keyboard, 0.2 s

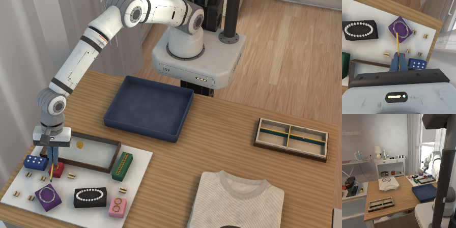R -385 1141 800, -12 95 -30, -99 -14 -5, 3. Base. Camera 1248, 0 75 66, 100 0 0

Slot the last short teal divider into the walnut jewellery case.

> d55 f1 w9 i3 q10 j2 x3
